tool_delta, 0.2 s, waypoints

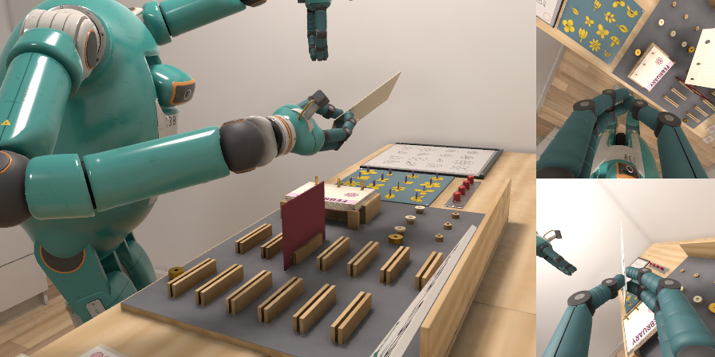R 114 138 875, 68 -2 73, 56 67 -50, 0, tips 0 -8 145, 12 6 146, -12 5 146. L 106 39 1136, 0 100 0, 3 0 -100, 0, tips 0 5 145, 12 -3 146, -12 -3 146. Base. Camera 375, -1 26 97, 100 5 0

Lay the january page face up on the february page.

R454489564483530535500t500512494i500491496m500489495 L499500499500500500500t500499499i500501500m500501500 B500499500
